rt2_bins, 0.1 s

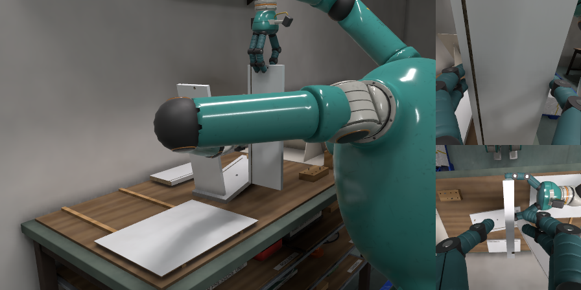R 377 31 429, -1 -1 -100, 0 100 -1, 40, tips 0 -29 145, 12 28 147, -12 28 147. L 378 37 252, 0 -100 -1, -100 0 0, 110, tips 0 65 146, 12 -63 147, -12 -63 147. Base. Camera -258 976 480, 64 -73 -24, -76 -65 -3

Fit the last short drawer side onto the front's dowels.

0 128 128 117 128 128 128 174 128 128 128 128 128 128 128 128 128 128 128 128 128 128 128 62 128 128 128 128 128 128 128 128 128 128 128 128
